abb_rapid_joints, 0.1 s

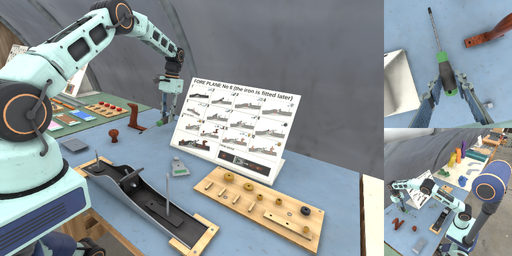R joints -17 56 -9 60 10 75 6, 615 143 69, -17 1 -99, -2 100 1, 33. Torso joints 310. Base. Camera -60 -486 423, 74 53 -41, 60 -80 4
MoveAbsJ [-17.1,55.6,-9.3,59.6,10.5,75.0,6.3], vmax, fine, tool0;
g_MoveTo 32.6;
Set_torso [309.9];
Set_base [0.0,0.0,0.0];

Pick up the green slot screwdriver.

MoveAbsJ [-18.0,49.0,-9.7,67.4,9.8,74.2,6.2], vmax, fine, tool0;
g_MoveTo 26.9;
